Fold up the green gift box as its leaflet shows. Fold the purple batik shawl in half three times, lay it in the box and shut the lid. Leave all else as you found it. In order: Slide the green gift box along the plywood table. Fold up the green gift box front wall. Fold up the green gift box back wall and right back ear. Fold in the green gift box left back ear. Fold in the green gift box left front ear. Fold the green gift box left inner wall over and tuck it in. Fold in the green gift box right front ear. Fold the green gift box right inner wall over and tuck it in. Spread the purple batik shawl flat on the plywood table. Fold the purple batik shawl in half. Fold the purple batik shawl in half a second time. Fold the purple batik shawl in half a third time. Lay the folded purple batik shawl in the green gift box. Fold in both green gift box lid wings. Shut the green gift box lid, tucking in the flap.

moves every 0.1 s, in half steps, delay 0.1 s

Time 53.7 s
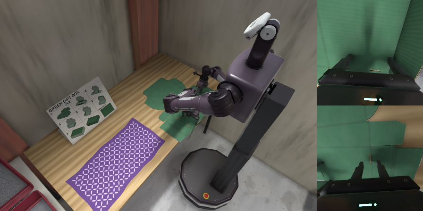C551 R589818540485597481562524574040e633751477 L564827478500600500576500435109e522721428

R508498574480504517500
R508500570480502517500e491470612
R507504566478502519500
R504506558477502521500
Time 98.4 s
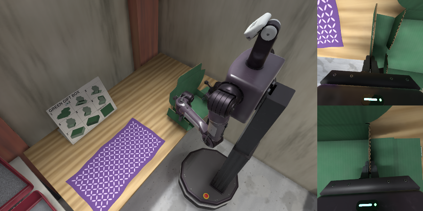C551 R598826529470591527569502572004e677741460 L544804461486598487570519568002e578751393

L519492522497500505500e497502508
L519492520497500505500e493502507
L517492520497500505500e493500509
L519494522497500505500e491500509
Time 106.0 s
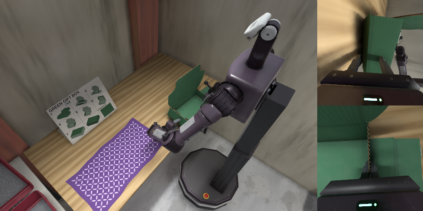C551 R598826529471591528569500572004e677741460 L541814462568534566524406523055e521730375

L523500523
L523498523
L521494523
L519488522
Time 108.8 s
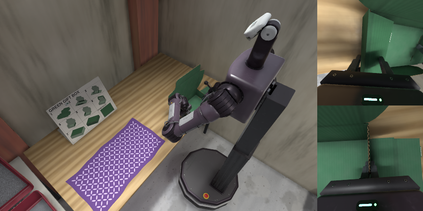C551 R598826529471591528569500572004e677741460 L555814476517597518569475568055e521733391

L502518502475502524500
L502516502479500521500
L502514500486500516500
L502510500491500509500
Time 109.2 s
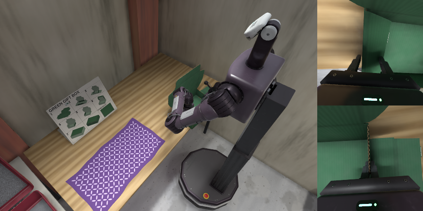C551 R598826529471591528569500572004e677741460 L555817477502600503572497570055e526735406

hold
hold
hold
hold
L500508498
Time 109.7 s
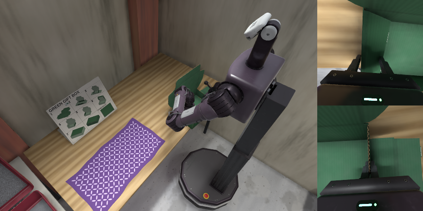C551 R598826529471591528569500572004e677741460 L555817477499600500572500570055e527735409

L500512498
L500514498498500498500
L499516496
L499516496
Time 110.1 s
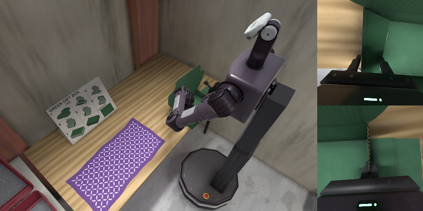C551 R598826529471591528569500572004e677741460 L555818476500600500572500570055e527735409

L497518494
L497518494500500498500
L497516494
L497516496
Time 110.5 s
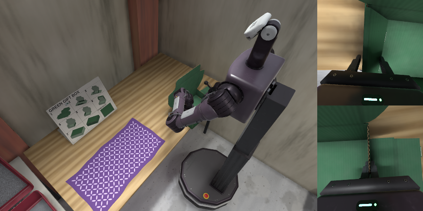C551 R598826529471591528569500572004e677741460 L554821476500600500572500570056e527735408

L497516496
L497516496
L497516496
L497516494
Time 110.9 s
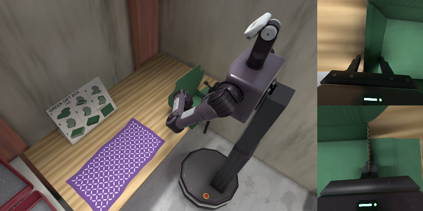C551 R598826529471591528569500572004e677741460 L554823475500600500572500570055e527736407

L497514494
L497512496
L498510498
hold
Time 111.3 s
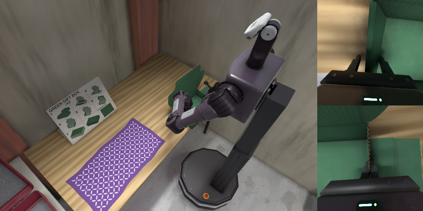C551 R598826529471591528569500572004e677741460 L553825474501600500572499570056e527736406

hold
hold
L498506498498500500470
hold
L498504500
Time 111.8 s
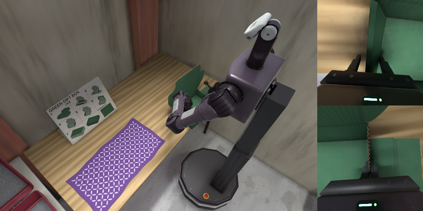C551 R598826529471591528569500572004e677741460 L553825474501600500572500570056e527736406

L496504501
L494502501
L492502499498498502500
L487504494
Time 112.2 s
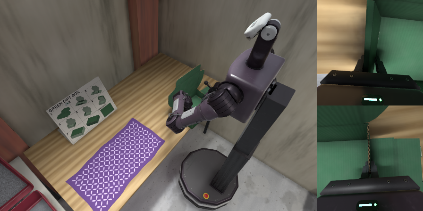C551 R598826529471591528569500572004e677741460 L553825475501600500572499569029e527736407

hold
hold
L487504494499498504490
L485504494
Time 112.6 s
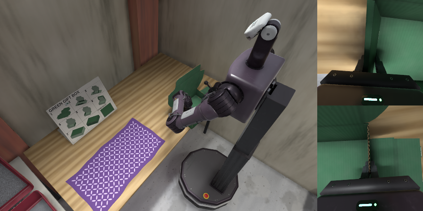C551 R598826529470591528569500572004e677741460 L553825475501600500572499570029e527736407

L485504492
L483502492e492494501
L483504492497498505490
L485504492495498507490
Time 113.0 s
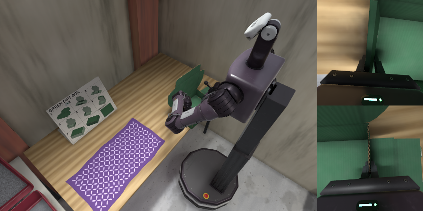C551 R598826529471591528569500572004e677741460 L552825475502600501572498569022e526735406

L485504492495498507490
L487504494497498505491
L487504496497498505492
L492504497499498504494
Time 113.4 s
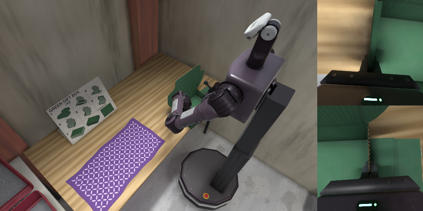C551 R598826529471591528569500572004e677741460 L551825474500600500572500570009e526735406

L492504499498498502495
L492504499498498502495
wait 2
L492506497
L492512497
L492518497
L492524497
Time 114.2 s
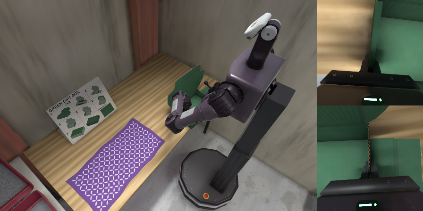C551 R598826529471591528570500572004e677741460 L551825474500600500572500569009e526735406

L492526497
hold
L492526497
L492526497
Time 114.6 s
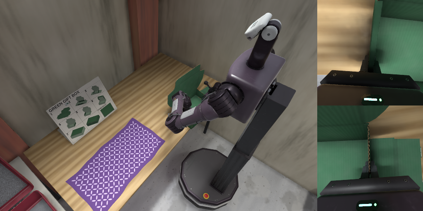C551 R598826529471591528570500572004e677742460 L551825474500600500573500569009e526735406

hold
hold
R504508501498500498540
R508510499498498498540
R506506497498498498540
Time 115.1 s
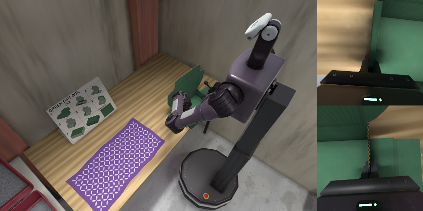C551 R598826530471591528570500571003e677742460 L551825474499600500573501569009e526735406

R501502494498498498540
R492498489498500498540
R484496488500504500539
R473496483500506500500
